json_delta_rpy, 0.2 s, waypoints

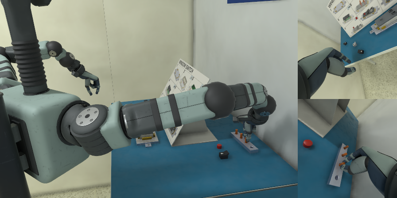R 592 -444 34, 1 0 -100, 87 49 1, 0, tips 13 30 104, 15 46 106, 5 37 57, -8 34 51. L 461 254 150, 0 0 -100, -94 35 0, 8, tips 13 -25 105, 13 -54 106, 5 -36 62, -8 -34 55. Base. Camera -273 -647 517, 74 57 -35, 59 -80 -6

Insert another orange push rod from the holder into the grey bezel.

{"right": {"position": {"x": 0.5, "y": -0.1, "z": 0.8}, "rotation": {"roll": 0.0, "pitch": -0.2, "yaw": -0.1}, "thumb": {"thumb_x": 1.1, "thumb_y": 8.7, "thumb_z": -2.6}, "index": {"index_x": 1.0, "index_y": -9.3, "index_z": -3.3}, "middle": {"middle_x": 0.0, "middle_y": 0.0, "middle_z": -3.0}, "ring": {"ring_x": 0.0, "ring_y": 0.0, "ring_z": -2.0}}, "left": {"position": {"x": -0.3, "y": 0.4, "z": -1.0}, "rotation": {"roll": 0.2, "pitch": 0.0, "yaw": 0.3}, "thumb": {"thumb_x": 0.0, "thumb_y": -0.1, "thumb_z": 0.0}, "index": {"index_x": -0.1, "index_y": 0.1, "index_z": 0.0}, "middle": {"middle_x": 0.0, "middle_y": 0.0, "middle_z": 0.1}, "ring": {"ring_x": 0.0, "ring_y": 0.0, "ring_z": 0.1}}, "base": {"forward": -0.1, "left": 0.3, "turn_left": 0.1}}
